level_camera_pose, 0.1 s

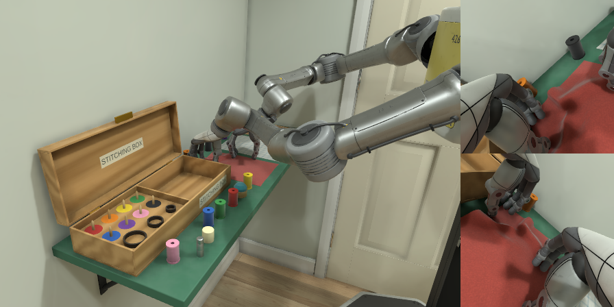R 61 479 1118, 1 100 0, -96 1 28, 55, tips 13 15 134, 25 87 136, 6 87 136, -11 87 131. L -64 478 1028, 0 100 0, 83 0 -56, 28, tips 15 -29 134, 25 -72 135, 6 -73 135, -11 -73 131. Base. Camera 498, 1 39 92, 100 -3 0
R515620530501600500404501528055t500500500i500500500m500500500r500500500 L484620507500600500583500444028t500500500i500500500m500500500r500500500 B500500500

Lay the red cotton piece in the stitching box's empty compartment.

R515620529501600500404501528055
